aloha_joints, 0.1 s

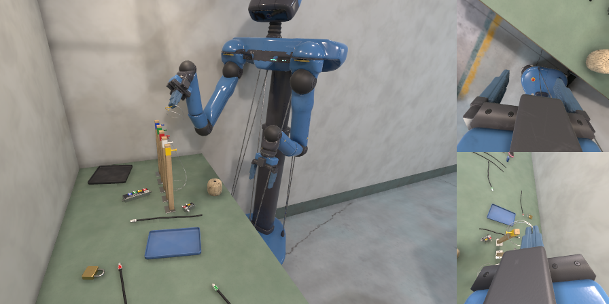R joints -5 34 133 25 -111 -60, 579 -81 479, 71 46 -53, 68 -27 68, 2. L joints 0 -19 143 0 -112 0, 329 216 149, 22 0 -98, 0 -100 0, 94. Torso joints 730. Base. Camera 1112 704 700, -68 -60 -42, -68 73 5
[0.002, -0.332, 2.501, -0.001, -1.949, -0.001, 1.00, -0.091, 0.601, 2.316, 0.440, -1.929, -1.040, 0.02, 0.730, 0.000, 0.000, 0.000]

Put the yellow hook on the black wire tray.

[0.001, -0.332, 2.501, -0.002, -1.950, -0.001, 1.00, 0.049, 0.603, 2.310, 0.477, -1.930, -0.987, 0.00, 0.730, 0.000, 0.000, 0.000]
